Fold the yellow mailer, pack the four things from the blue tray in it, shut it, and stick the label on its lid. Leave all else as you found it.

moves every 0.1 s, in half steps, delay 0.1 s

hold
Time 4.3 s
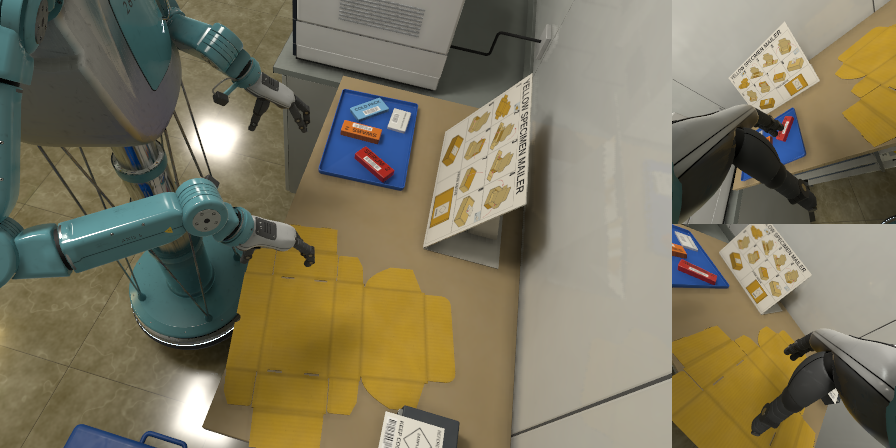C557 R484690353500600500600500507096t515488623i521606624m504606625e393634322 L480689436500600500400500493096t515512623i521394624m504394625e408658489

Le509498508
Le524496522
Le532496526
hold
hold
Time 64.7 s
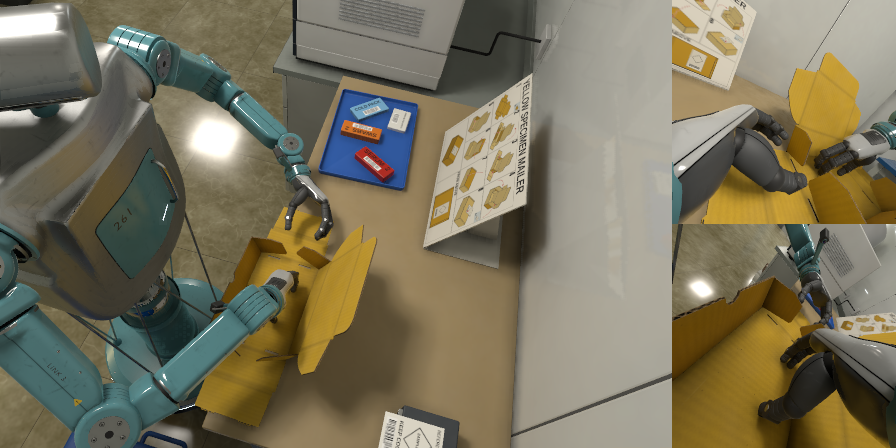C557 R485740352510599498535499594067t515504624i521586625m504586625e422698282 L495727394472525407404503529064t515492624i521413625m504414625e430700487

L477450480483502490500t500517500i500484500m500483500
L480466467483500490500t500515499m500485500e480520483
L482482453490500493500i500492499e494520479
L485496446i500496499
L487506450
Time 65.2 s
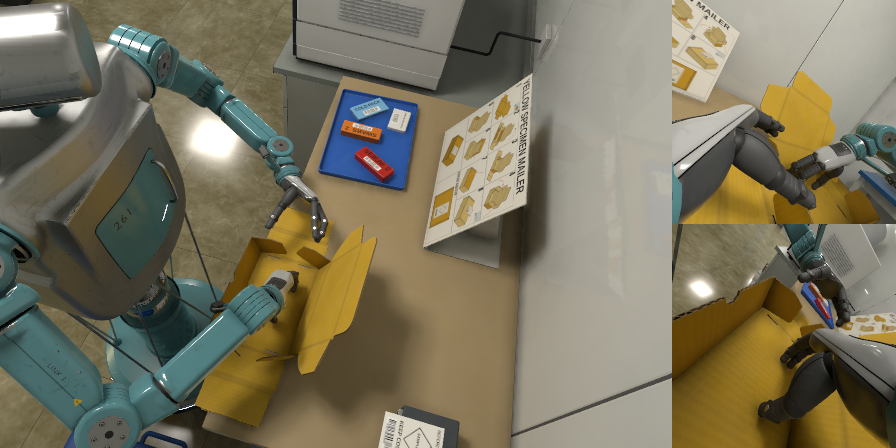C557 R485740352510599498535499594067t515504624i521586625m504586625e422698282 L489719385473518405405513529096t515511623i521396625m504394626e427703485

L492514459t500501500
L496522478
L501530494
L503536500
L504536499
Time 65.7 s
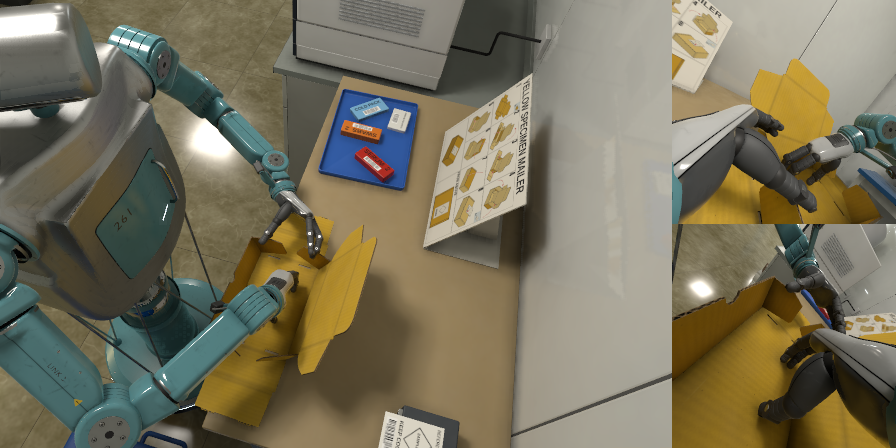C557 R485740352510599498535499594067t515504624i521586625m504586625e422698282 L487724379473517405405513529096t516512623i521394624m504394626e426707479

hold
L500518500t494501499
Lt491502499m497501500
Lt490503498m496502500
Lt488504498
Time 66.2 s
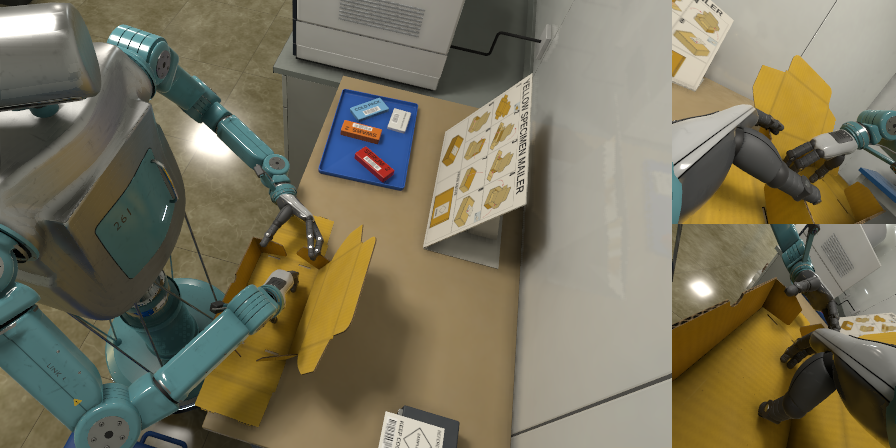C557 R485741352510599498535499594067t515504624i521586625m504586625e422698282 L488726378474517405405514529096t522509624i521394624m508393625e425709477

Lt487504498m495502500
L503516500t489505498
Lt489505497m494502500
Lt485505497
Lt484504497m493501501
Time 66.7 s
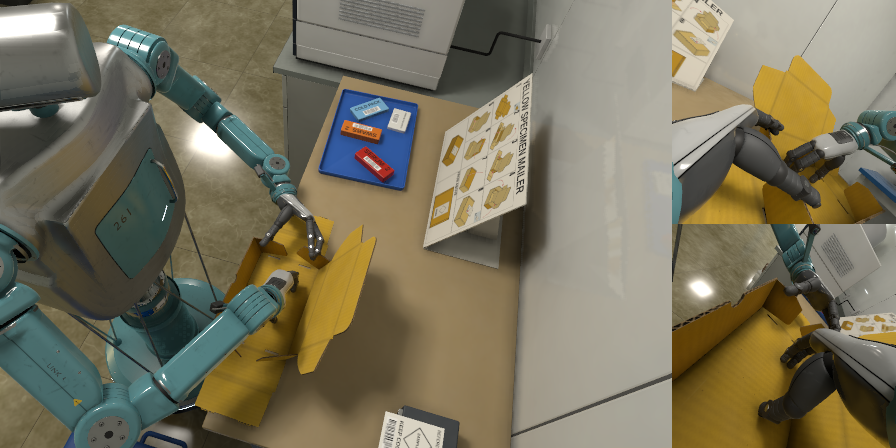C557 R485741352510599497535499594067t515504624i521586625m504586625e422698282 L488726378473517405405514529096t520512623i521394624m507394625e425709477

Lt484504497
Lt491498500i500506501m495506501
L500522500t496491501i500512501m497511500
L500526500t497488501i500515501m498512500
L500526500t497489500i500512500m497512500
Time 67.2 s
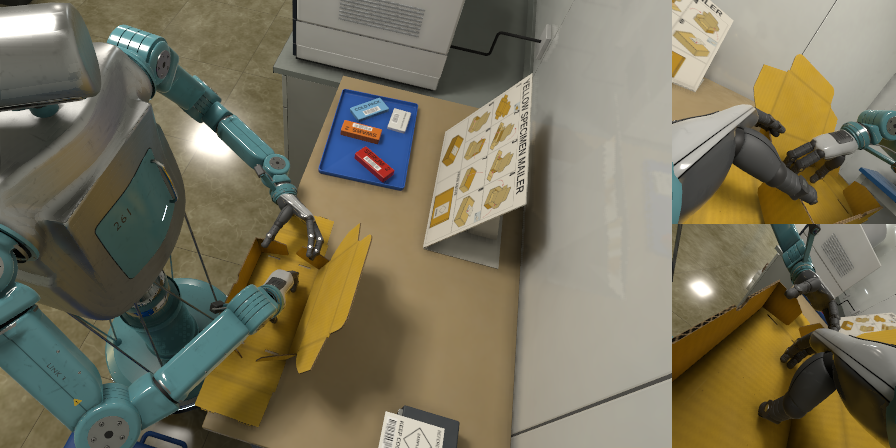C557 R485741352510599497535499594067t515504624i521586625m504586625e422698282 L488726378474517405405514529088t519504625i521403625m508399625e425709477

L500526500t496492499i500512500m496512500
Lt495492499i500512500m495512500
L503524500t495491499i500505500m495512500
Lt494496500i500505500m495510501
L503522500502500506500t495497500i500502500m495504501
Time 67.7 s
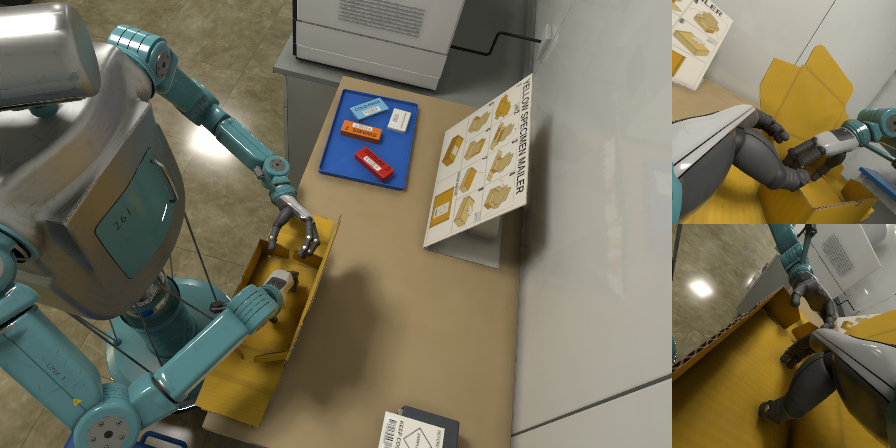C557 R485741352511599497535499594067t515504624i521586625m504586625e422698282 L487727378473517405406516529053t521487624i521419625m508419625e424710475

Lt494501500i500501500m496499500
Lt495486498i500510499m496502499
L505522496t496474494i499517497m497506498
L504522492t496474494m497507499
L503524488t495489498i500505499m497503500
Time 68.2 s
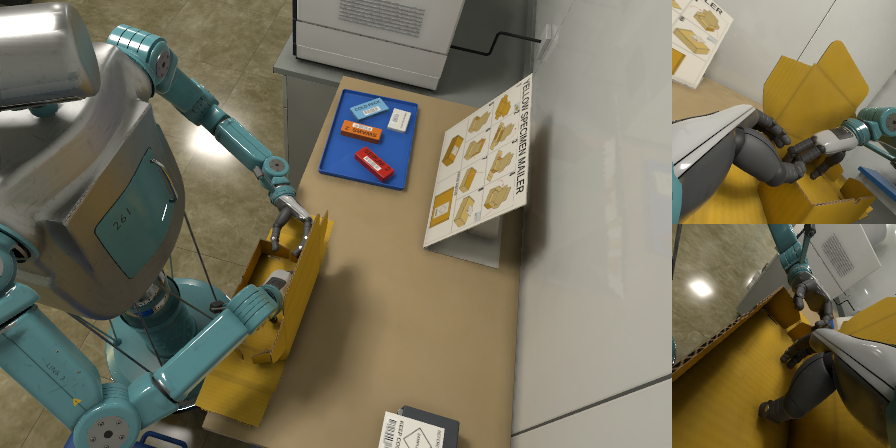C557 R485741352511599497535499594067t515504624i521586625m504586625e422698282 L487728378473517405406515529020t521467621i520435623m507427623e424710475

L501526484t495505502i500495501m497499501
Lt495513504i500491502m497497501
Lt495514503i500492501
L499524496t494514502i500494501m497496501
Lt494513502i500495501
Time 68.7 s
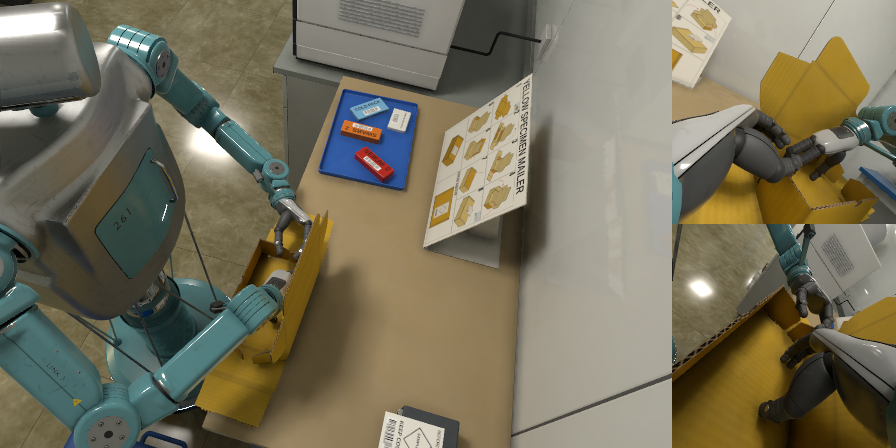C557 R485741352510599497535499594067t515504624i521586625m504586625e422698282 L487728376474517405406516529027t522469623i521427625m508426624e424711474

Lt494513502i500496501
Li500497500m497497501
Lt493511501
Lt493510501i500498500
hold
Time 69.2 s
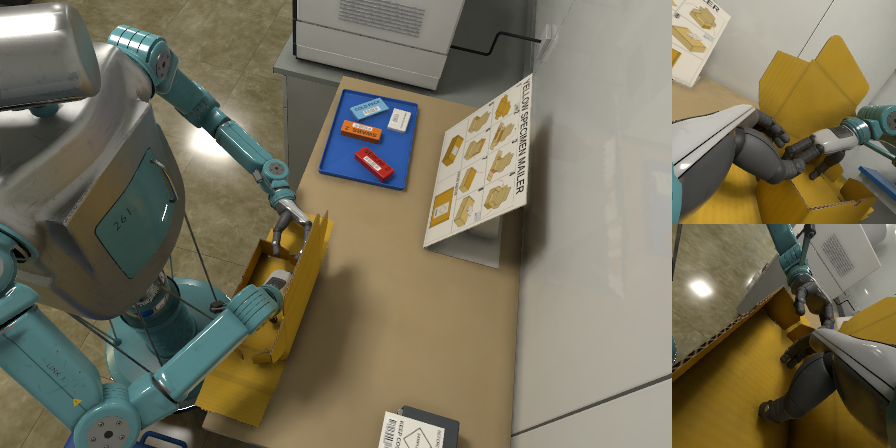C557 R485741352510599497535499594067t515504624i521586625m504586625e422698282 L487728376473517405406515529035t522474624i521424625m508424625e425711474

R495516494t500512501i500492501m500495500 Lt493510500
R491480492t501524499i500484500m500491499
R482446476507512510500t503536495i500475497m500487498 Lt493509500
R473422450514534522500t503535491i500476495m500486497 Lm496497500
R458428421518548531500t502527490i500480494m500485497 Li500499500
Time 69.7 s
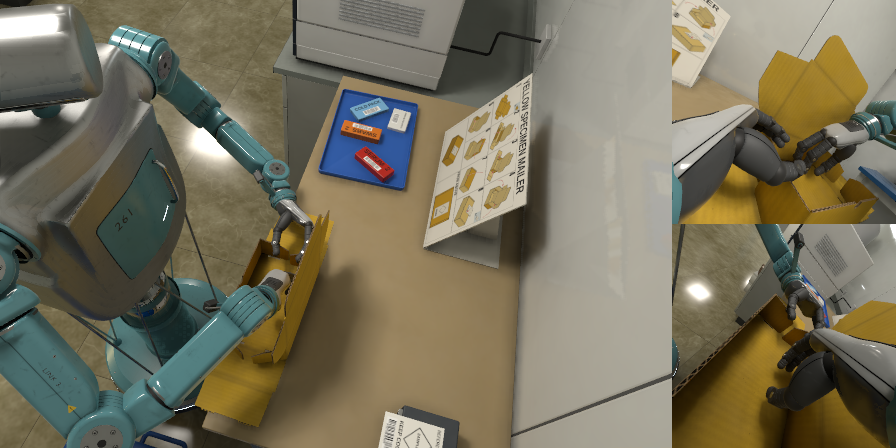C557 R482733348505600500541498591026t516531622i520567624m504576624e421697279 L487728376473517405406515530037t522476624i521423625m508424625e425711474

R461448422516542528500t498483504i501510503m500501502
R479478456509520516500
hold
hold
L503502500500500500500
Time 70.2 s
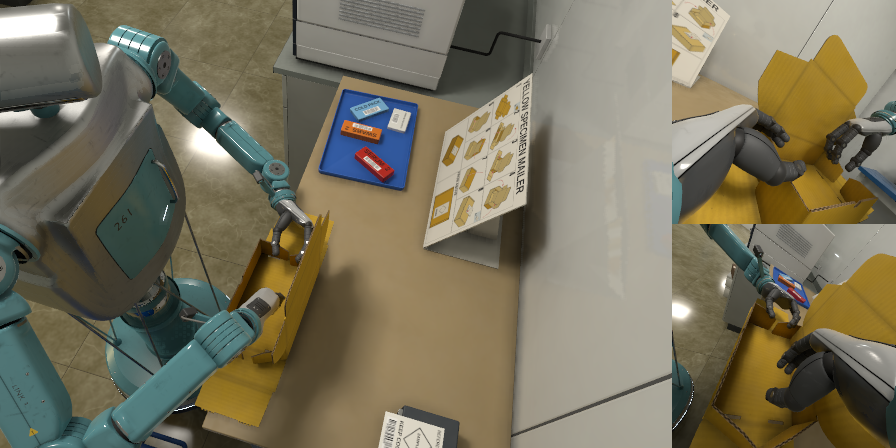C557 R475724336491599510561498579037t515521624i521573625m504574625e412692268 L487728376473517405406515530038t522476624i521422625m508424625e425711474

R502502499500500500500
hold
R500500500
hold
hold
R494494485504506505500 L498518504501500504500
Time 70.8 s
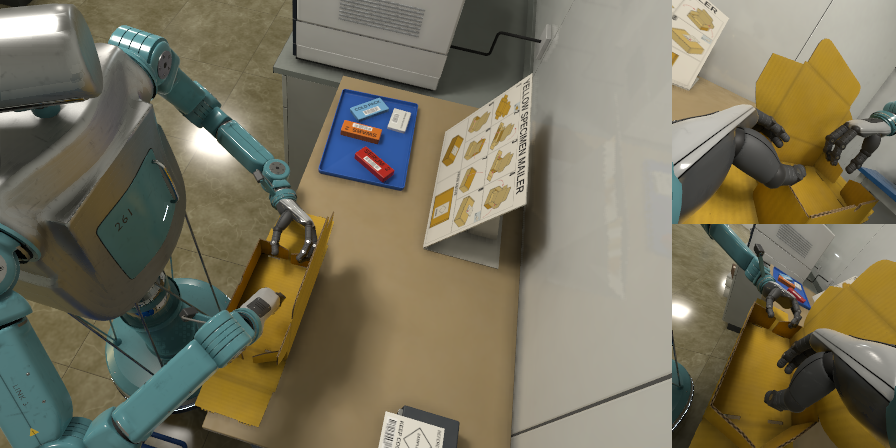C557 R475724336491599510561498579039t515519624i521574626m504574625e412692268 L488727375473517405406516530043t519481624i521422625m505422625e425711474

R482484463508512511500 L495530506502500509500
R477486442518526517500 L495532506502498509500
R478496427530542523500 L496530505
R480508420539550526500
R483516420544554525500
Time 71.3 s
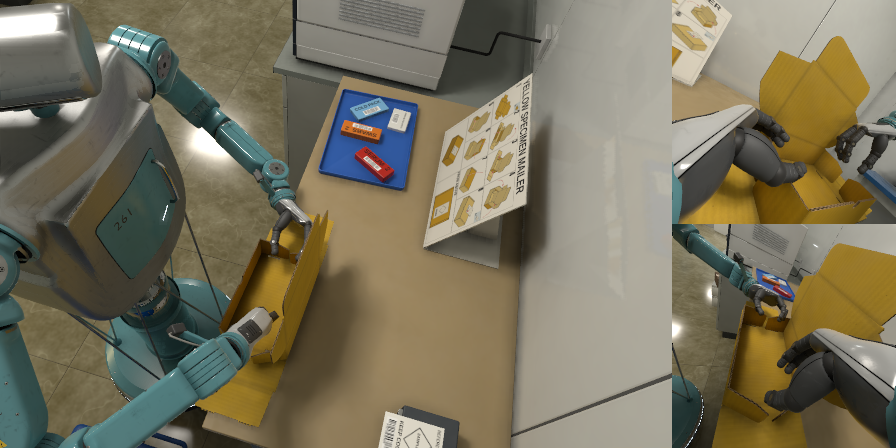C557 R469721324482594530579496561040t515519624i521574626m504574625e396688258 L487728376473516405405514529040t522478624i521422625m507423625e424711474

R486520431545554524500
R488524441544554522500
R492528459546552518500
R496530478550552513500
R500534493552552506500
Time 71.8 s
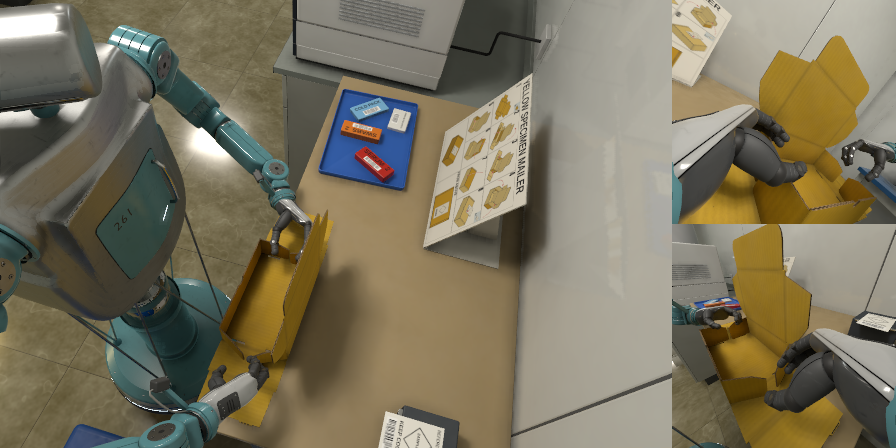C557 R466725310489571569598497519040t515519624i521574626m504574625e379685256 L487728376473516405405514529040t522478624i521422625m508423625e424711474

R501538504552550499500
R502540516545546496500
R506536525538538497500
R514526542524524499500
R519514558510510500500
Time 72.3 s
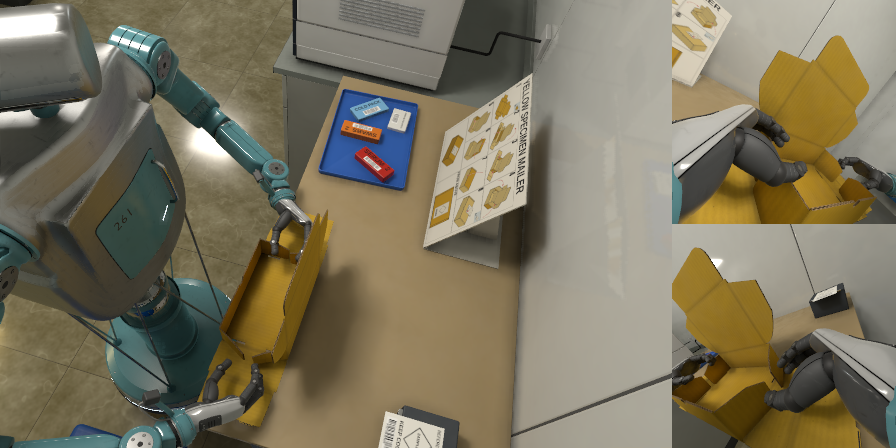C557 R467733313524534591597499475040t515519624i521574626m504574625e364700271 L487728376473517405405514529040t523478624i521422625m508423625e424711474

R520506560
R517502550
R504498509
R490496460
R471494432498510501500
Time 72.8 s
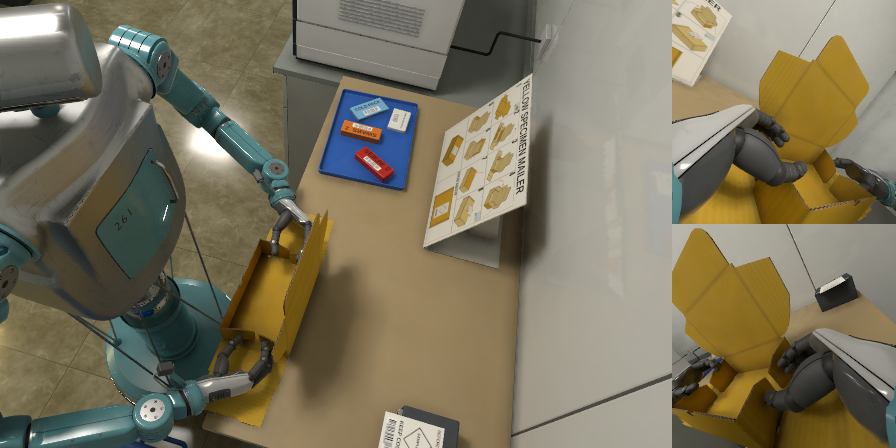C557 R471734324528530591596500470039t515519624i521574626m504574625e366704275 L487728376473516405405514529040t523478624i521422625m508423625e424711474

R455494426500524500500
R433492430500534500500
R412492433500538500500
R430496453500528500500e412476553
R468500481
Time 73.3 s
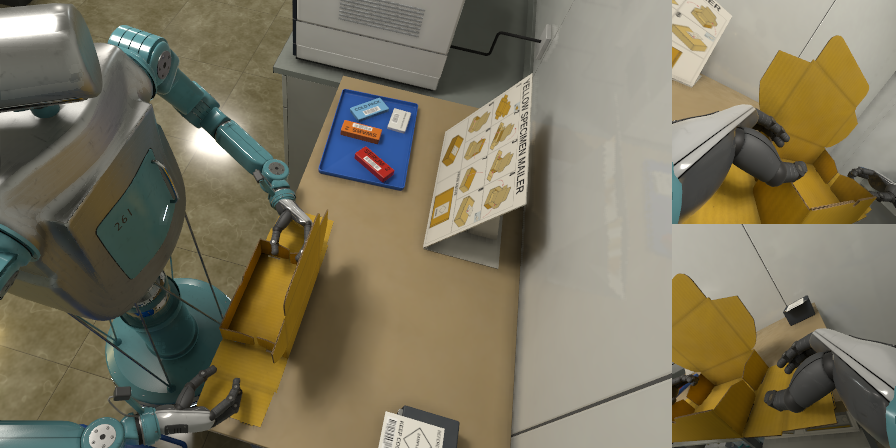C557 R456732305548531582587500450039t515519624i521574626m504574625e344697280 L487728376473517405405514529040t523478624i521422625m508423625e424711474

L500526503502500506500
hold
hold
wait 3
R504500502
R504500502500502500500
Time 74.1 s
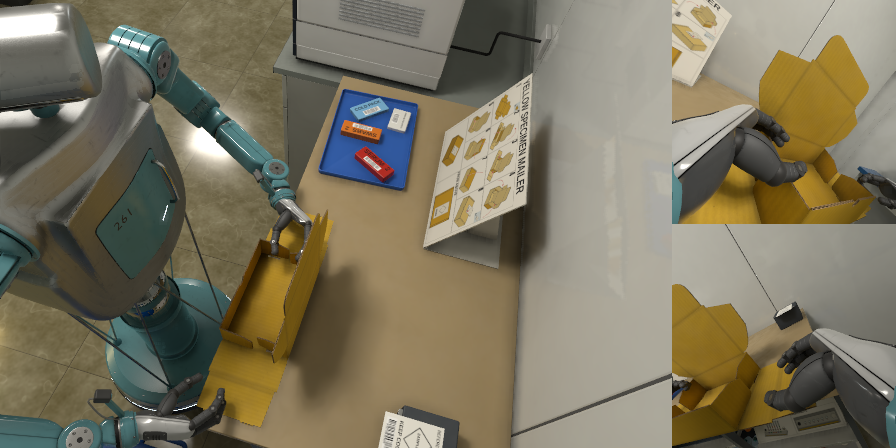C557 R452732302552531580584500446039t515519624i521574626m504574625e340696284 L487728376473517405406514530040t523478624i521422625m508423625e424711474

hold
hold
R472506483502510499500t500505500i500496500m500496500
R445510466505522496500t500506500i500494500m500495500
R439516466505526496500m500495500
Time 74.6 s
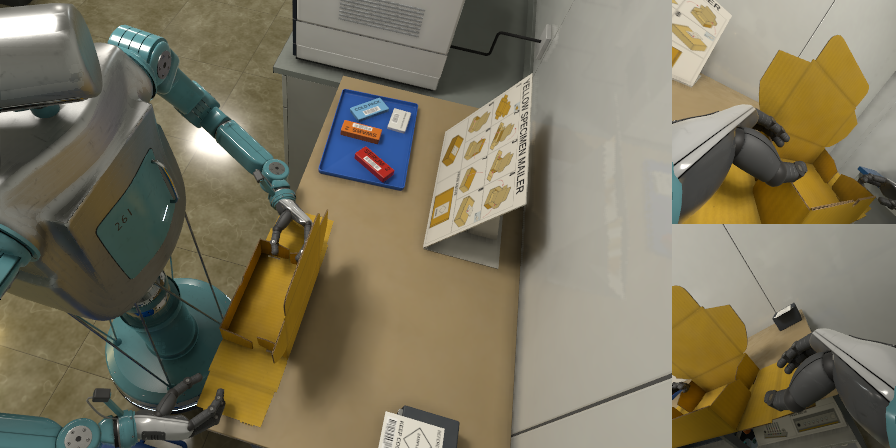C557 R451732301555530578582500443038t515520624i521573626m504574625e337696287 L487728376473517405406514530040t523478624i521422625m508423625e424711474

R451522472505526496500t500503499m500499499
R467528480505528496500t501513497i499491498m500495499
R480534490505526496500t500502500i500498500m500499500
R493552498503516498500t501509498i500493498m500496499
R504566502t500495502i500504501m500500501e533534530
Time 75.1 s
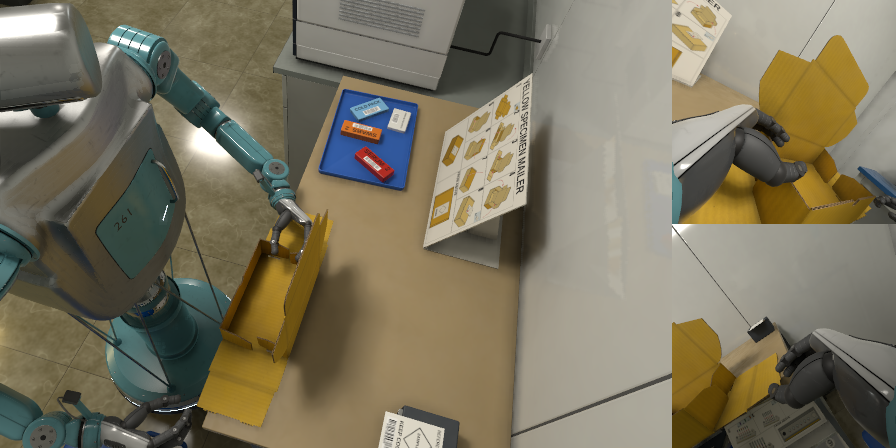C557 R439739294574524562564500423019t515531623i521564625m504567625e332701315 L487728376473517405406514530040t523478624i521422625m508423625e424711474

R513554510
R517532520i500505501m500501501
R522516533
R526502541498498501500
R520468527497484502500
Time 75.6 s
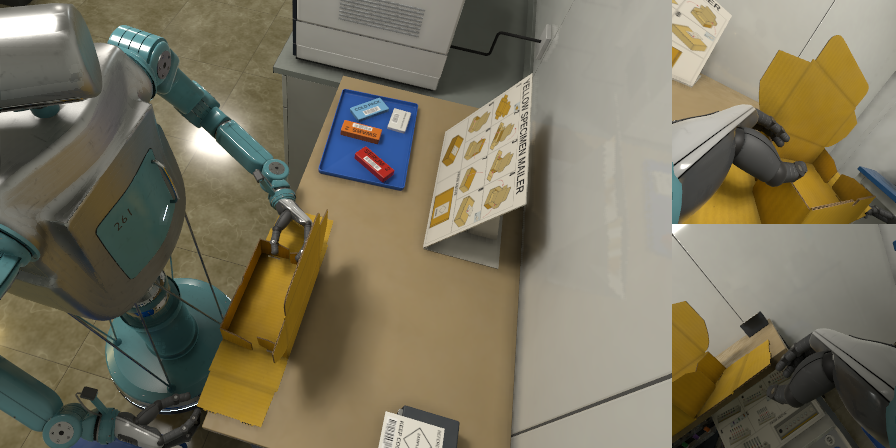C557 R442749298575524562564500423025t515527625i521567625m504567626e337706319 L487728376473517405406514530040t523478624i521422625m508423625e424711474

R513438508494470505500
R513430500485458504500
R516436501476452501500e504456362
R521446504469448498500e525458366
R525454506465446496500e541462382
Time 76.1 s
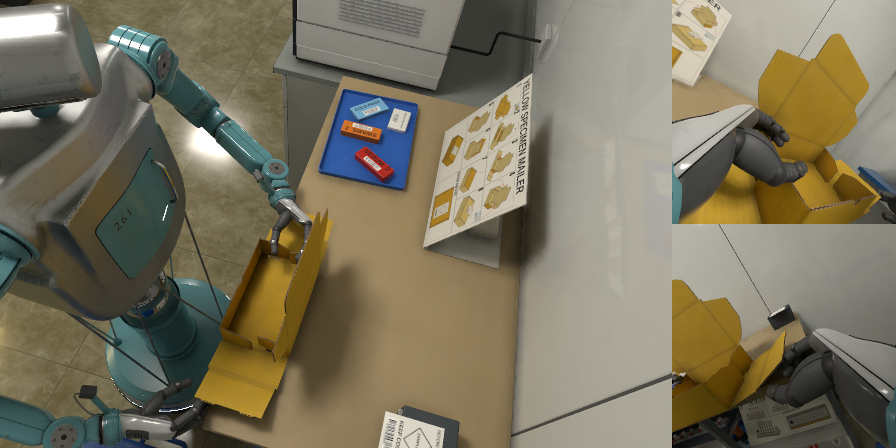C557 R445736302554533577583494444025t515527625i521567625m504567626e334698295 L487728376473517405405514529041t523478624i521422625m508422625e424711474

R527458510460446493500e553470400
R528460514459448488500e558474417
R533460520460452483500
R538462527459454478500i500502501
R540466533458456474500
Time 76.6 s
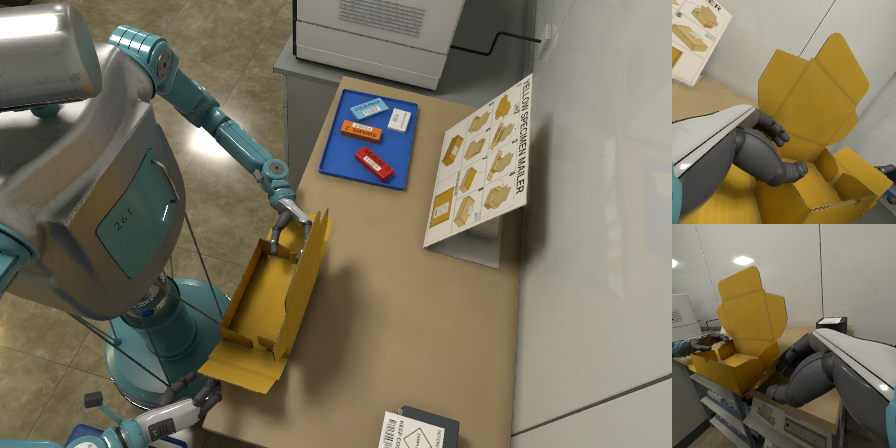C557 R450725306520560578596474495025t515527625i521566625m504567626e348690270 L487728376473517405405514529041t523479624i521422625m508422625e424711474

R542472539460456473500
R541482542463456468500
R540488543468456461500i501502500
R539494548472456459500
R537496552472458463500
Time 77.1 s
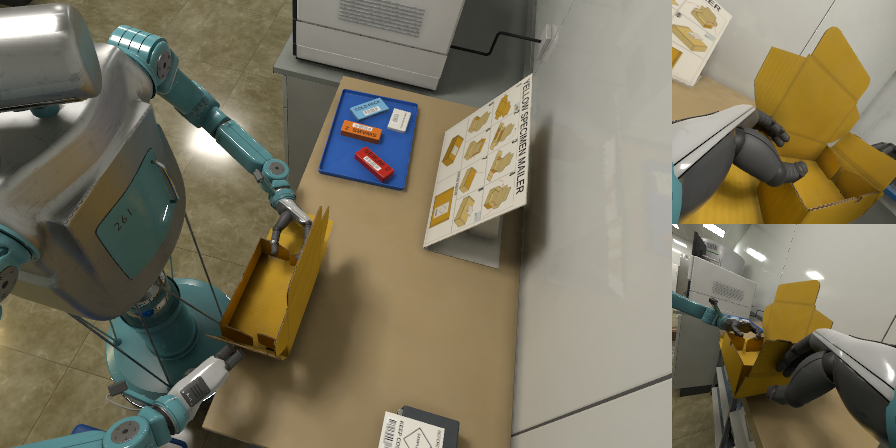C557 R460719315512580558577455545025t515527625i521565625m504567626e367692263 L487728376473517405405515529042t523479624i521422625m508422625e424711474

R525498536483474478500
Ri500502500
hold
R501504502500500500500
Ri500502500
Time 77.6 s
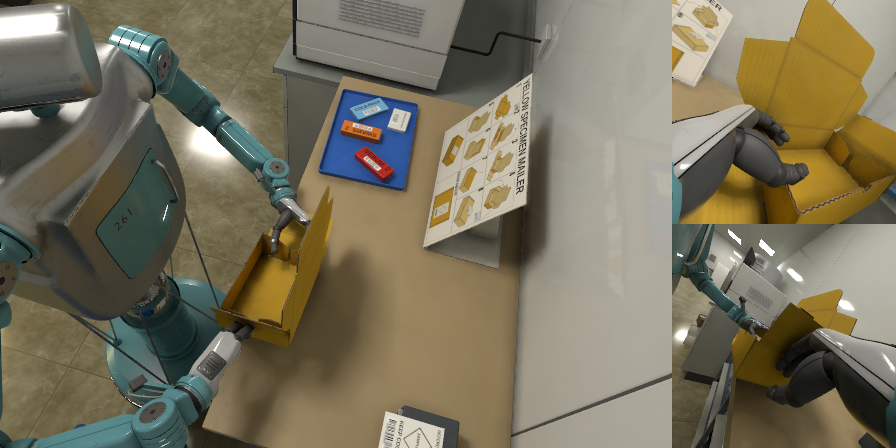C557 R465719322517585550557450565025t515527625i521567625m504567625e377697264 L487728377473518405405514529045t523481624i521422625m507420625e425710475

hold
R503504500 L495522496
R501520494509500498500i500502501 L495522494
R499536488515500496500 L493522490
R498546487518502497500m500501500 L492524489
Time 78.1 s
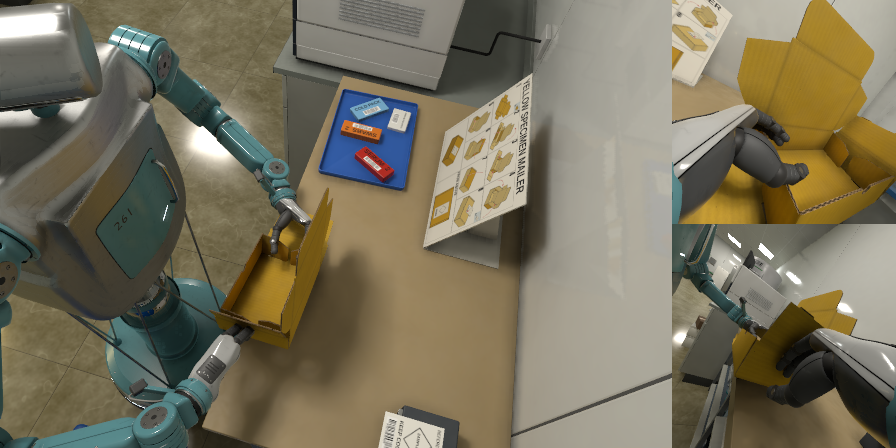C557 R465721321518583554556447563025t515527625i521567625m504567625e376698265 L487728376473518405405514529045t523481624i521422625m507420625e425710475

R496548488519502496500 L492524489
R497550490519500496500 L492524489
R498550491518500497500m501502499 L493524488
R500548493519500496500i500502500 L494524489
R498544491516502501500 L494524492
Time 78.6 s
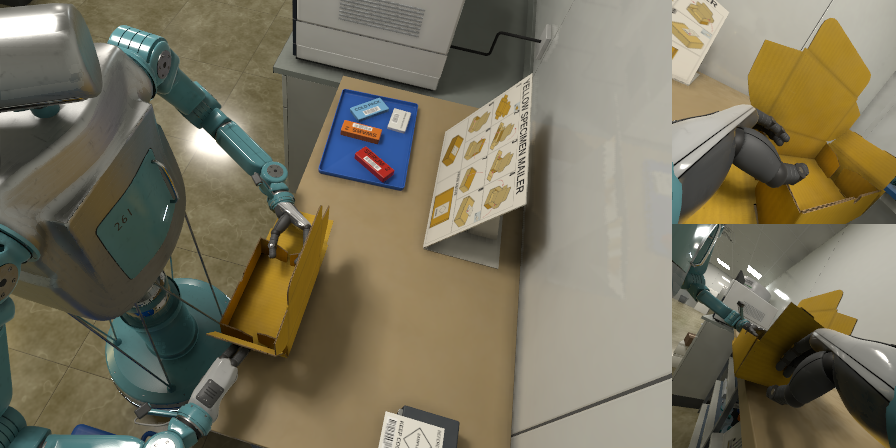C557 R464734318522570568553433552026t515527625i521568626m504567624e374707276 L486728373473518405405514529045t523481624i521422625m507420625e425711473

R494520485497510522500 L495524494
R486494475478518547500m500501501
R478478464469522558500i500499500e475410406
R472478453473526558500m499500501
R471486444495532544500i500498500
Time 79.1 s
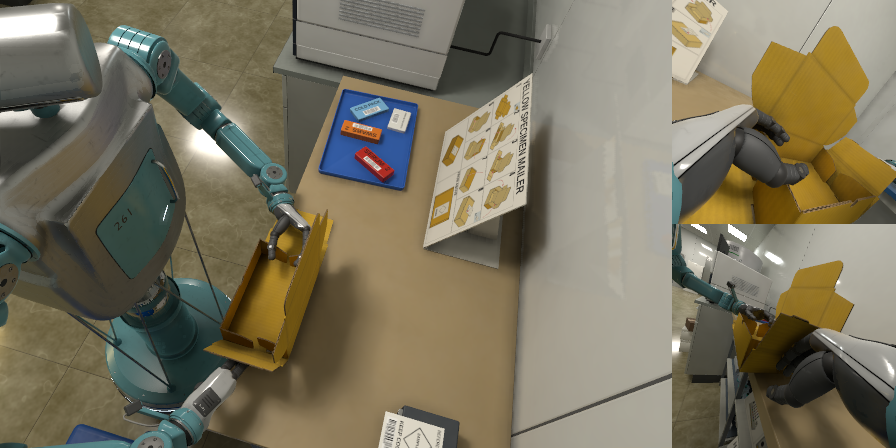C557 R459734311505584555577462551027t515527625i521568626m505569625e371697266 L486728373473518405405514529045t523481624i521422625m507420625e425711473

R470496443519538528500m500499500
R468504441536544515500m500499500
R470508443540546507500
R480508463527532502500
R494504485511512502500
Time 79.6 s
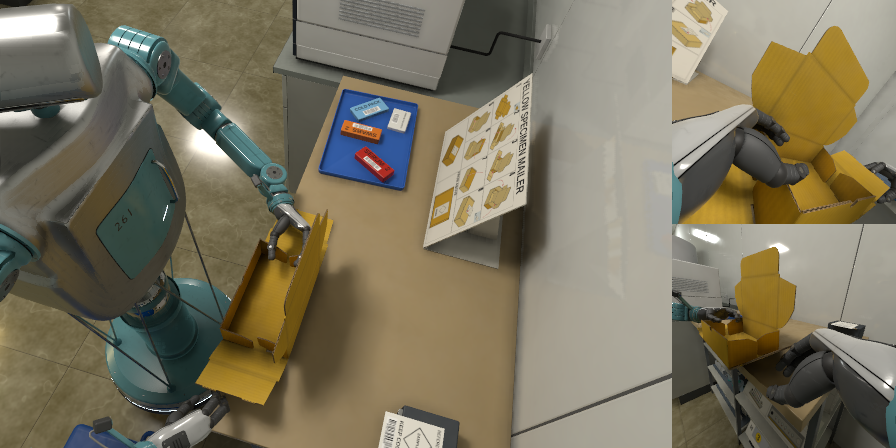C557 R450733296512570570596472510026t515527625i521567626m504568625e354688264 L486728373473518405405514529045t523481624i521422625m507420625e425711473

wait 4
R502502499
hold
R502502499
hold
hold
L502502499500500500500
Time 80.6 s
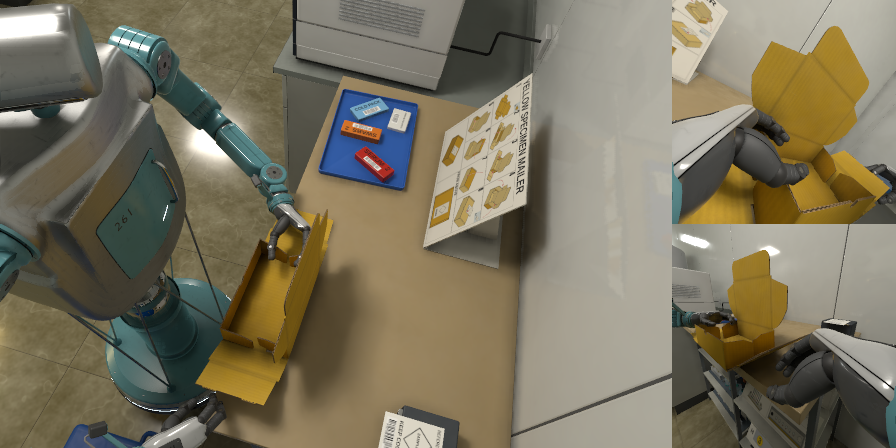C557 R450733296513569571596473510026t515527625i521567626m504568625e354688264 L486728373473518405405514529045t523481624i521422625m507420625e425711473

hold
hold
hold
hold
L500500500500500500500
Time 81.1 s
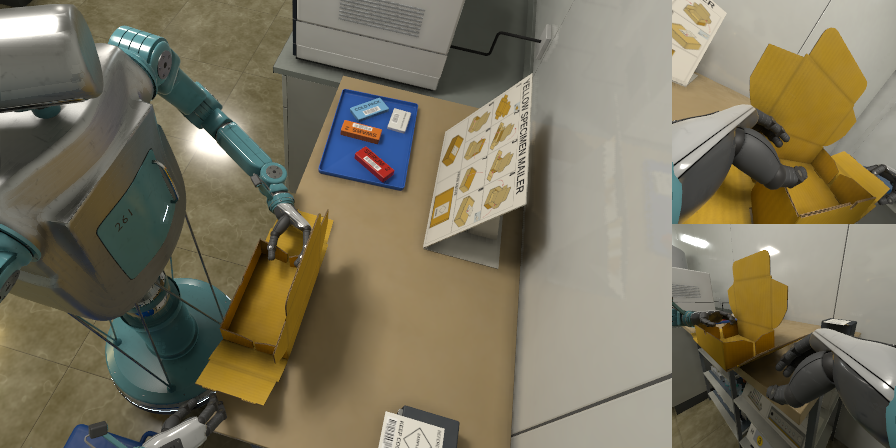C557 R450733296513569571596473510026t515527625i521567626m504568625e354688264 L486727372473518405405514529047t519483624i521422625m505421625e426711474

hold
Lt497501500
L500504500
L500500500500500500500
hold
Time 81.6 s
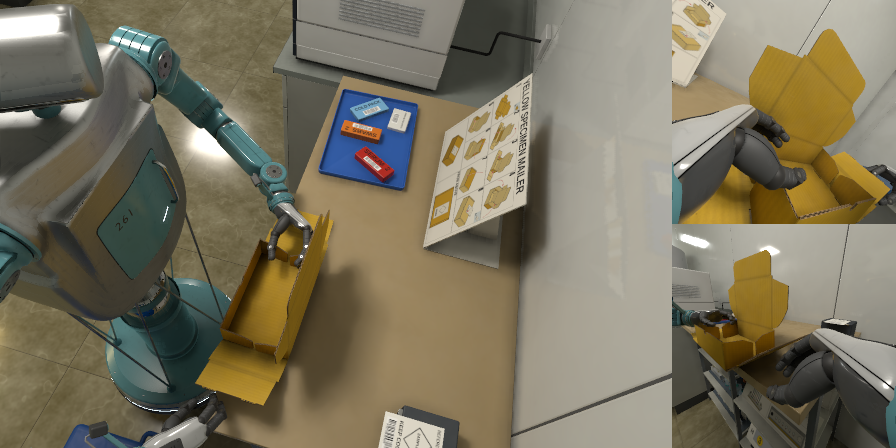C557 R451733296513569571596473510026t515527625i521567626m504568625e354688264 L487727372474519405405515529048t517484624i521422625m504421625e426711474

hold
hold
R508488511496496495500
R517476522493492490500 Lt499502500i500498500m500499500
R519472526493490490500 Lt499506500i500494500m500495500
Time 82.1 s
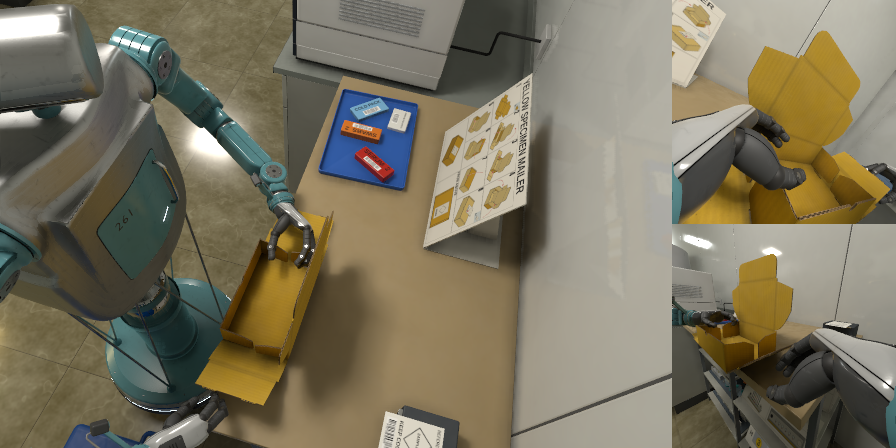C557 R452731298513570570594470513026t515527625i521567626m504568625e355688264 L487727372474519405405515529048t516484624i521422625m504421625e426711474

R516474525494490492500 Lt499510500i500490500m500491500
R512476526494490495500 Lt498510500m500491500
R512474526494492495500 Lt498509500m500493500
R512476526495492494500 Lt497507500i500498500
R512478526495490494500i500501500 Lt496506499m500498500
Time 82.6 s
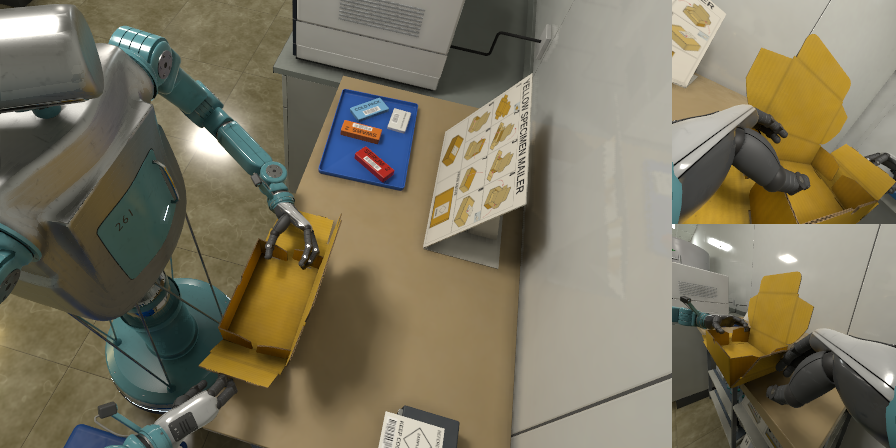C557 R456724304511573567591466522025t515527625i521567626m504568625e359687261 L487727372474519405405514529067t517493625i521412625m504410625e426711474

R511478524492490493500 Lt496505499
R507482522494492495500 Lt495504499m500500501
R504488515496496495500 Lt497498500i500502500m500501500
Lt498492500i500505500m500503500
Lt498487500i500508500m500505500
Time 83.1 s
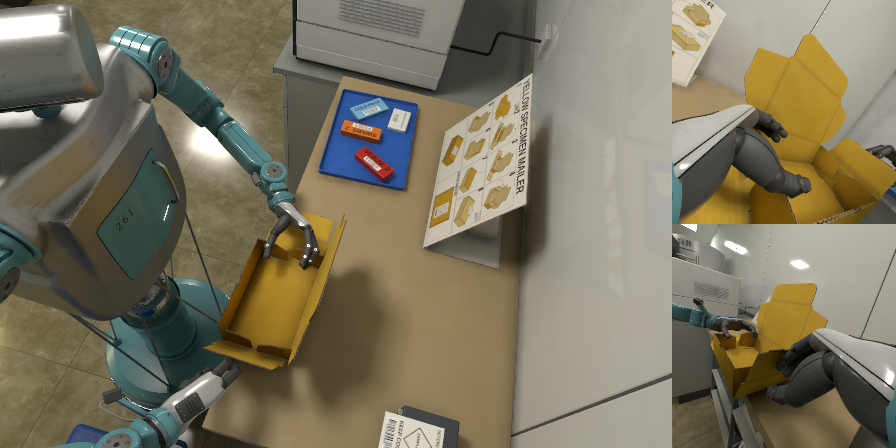C557 R457720309511576564588463530026t515527625i521567625m504568625e362686259 L487726372473519405405514529069t517495625i521412625m504409625e426710474

Li500506500m500505500
Lt498497500i500501500m500503500
Lt499503500i500497500
Lt499505500i500496500m500499500
Lt499506500i500496500
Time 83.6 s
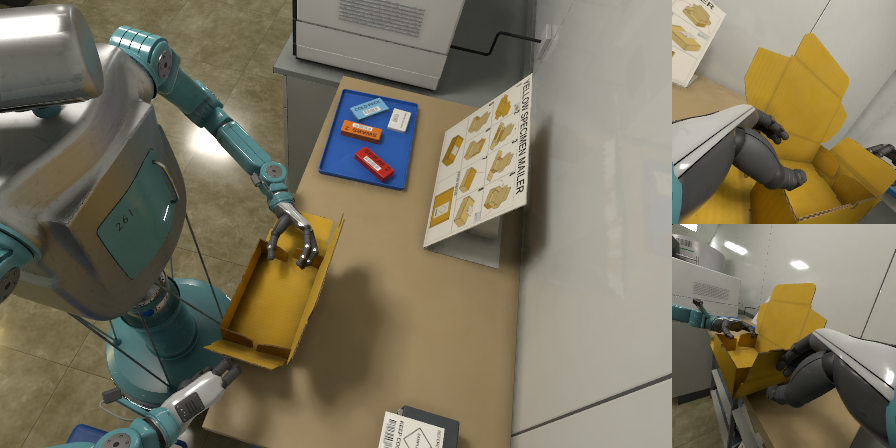C557 R458720309511576564588462529026t515527625i521567625m504568625e362686260 L487727372474519405405515529057t517487625i521416626m505413625e426711474

hold
Lt498505500i500498500
hold
Li500499500m499499500
L497514500498500501500i500499500
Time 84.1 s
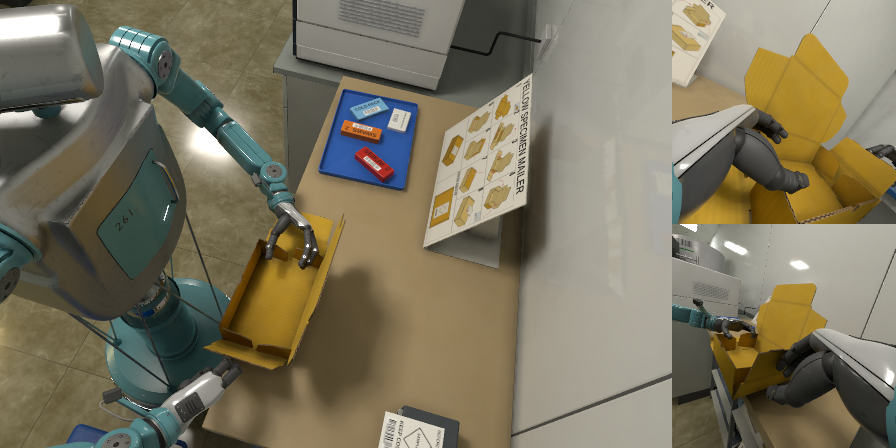C557 R458720309511576564588462529026t515527625i521567625m504568625e362686260 L487727372474519405405514529063t517491625i521413626m505412625e426711474

L492534503498500507500
L488544504499500508500t497503499
R500500500 L488544504499500508500
L491546504
Ri500500499 L491548504
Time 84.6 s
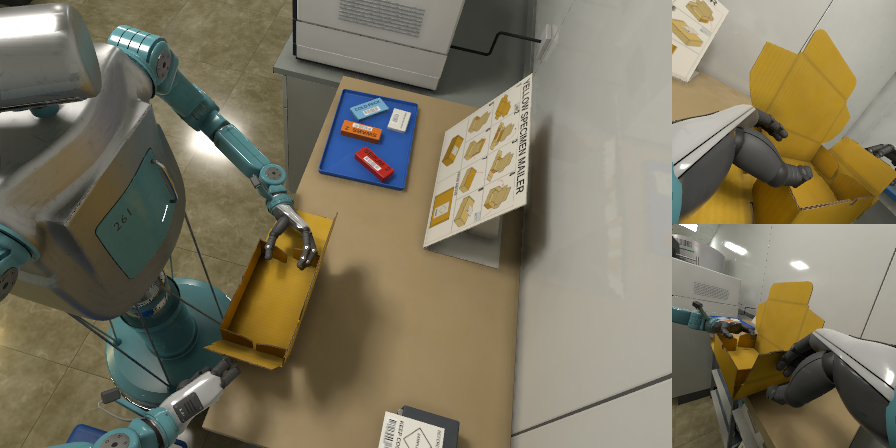C557 R457720309511576564588462529026t515527625i521567625m504568625e362686260 L486729373473517405405514529059t527486625i521413626m510410625e424712472

L491548504
L503502500500500500500
Ri501501500
hold
Lt492505500i500499500
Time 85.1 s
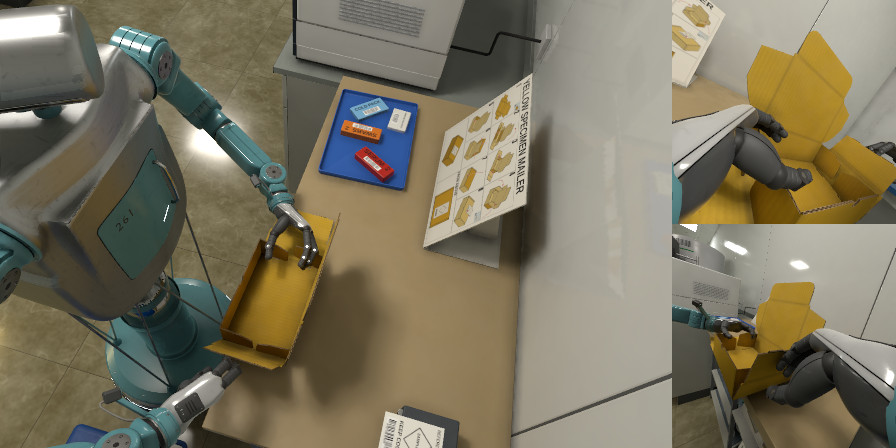C557 R457720309511576564588462529026t515527625i521567624m504568625e362686260 L486728373474519405406515529063t523490624i521413626m506411625e425711473

Ri500501501
L500510500
hold
L498506501
hold
Ri499500500 L500504500
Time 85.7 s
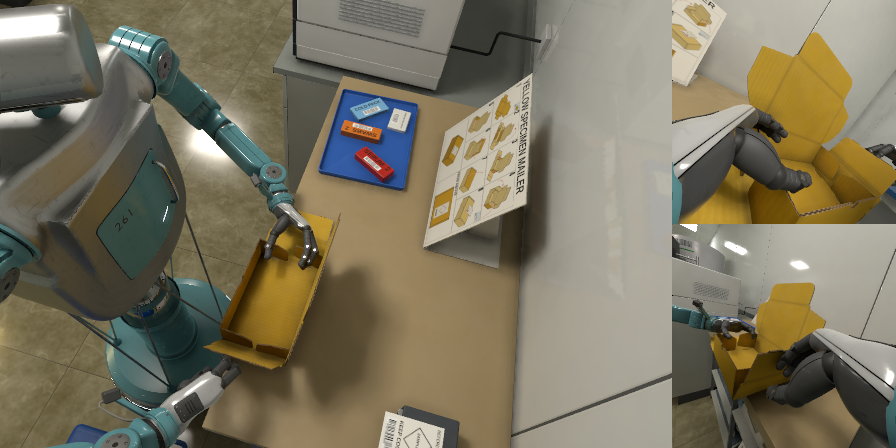C557 R457720309511576564588462529026t515527625i522568625m504568625e362686259 L486727373474518405405515529065t520492625i521412626m505411625e425712473

hold
Ri499499500 L500502500
L500500500
hold
hold
Ri501501501 L500506500
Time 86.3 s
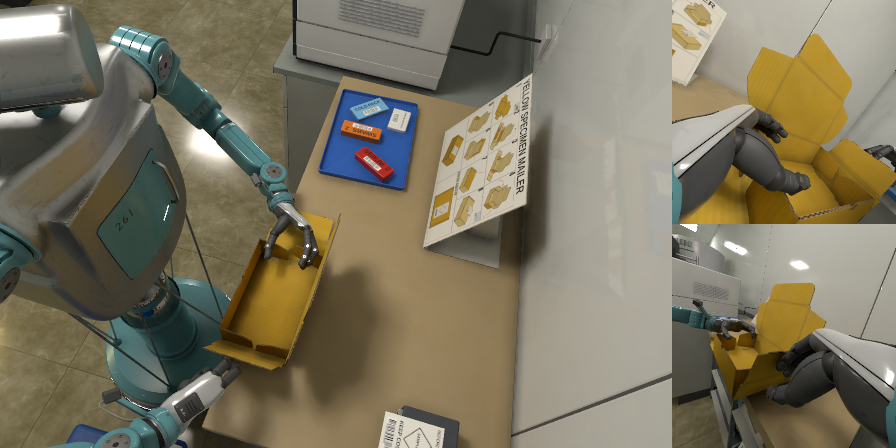C557 R457720309511576564588462529025t515527625i520567625m504568625e362686259 L486727373473518405405514529066t518493625i521412626m504411625e425711473

L498510501
Ri501501500 L496512501
L496514501
L496518501
L496520501
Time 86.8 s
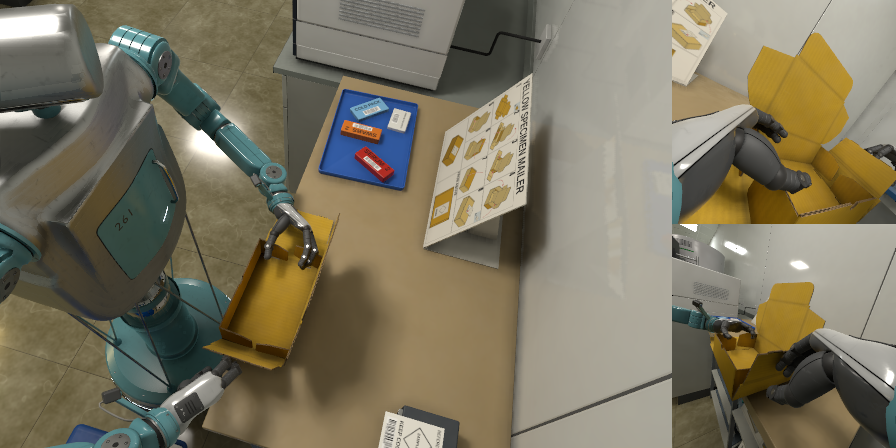C557 R457720309511576564588462529026t515527625i521567626m504568625e362686260 L486727373474518405405515529065t521492625i521412626m505411625e424712473

hold
hold
hold
R514496525490486487500 L494518499
R526492551480470473500 L493520500
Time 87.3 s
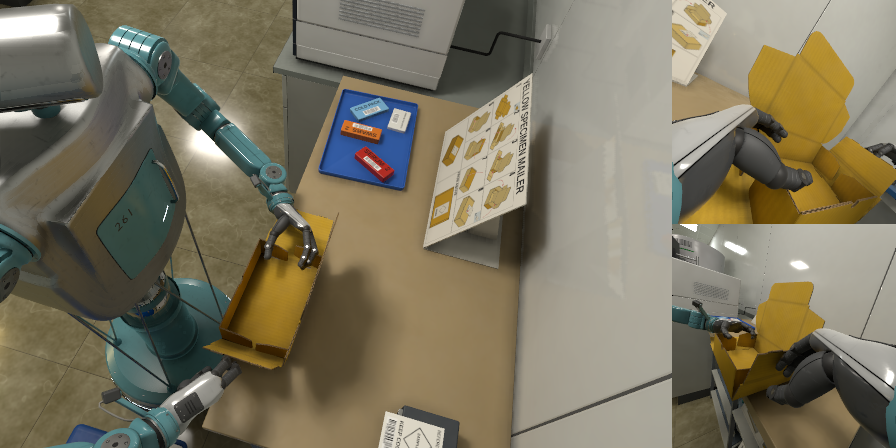C557 R458720311511577563585460534026t515527625i521567626m504568625e364687260 L486728373474518405406515529064t522490625i521412626m506411625e424712473

R530492557475464466500 L493522500
R527496550476464468500 L490522500
R524498542479464468500
R524502535483462468500 L493522500
R523508528486460468500
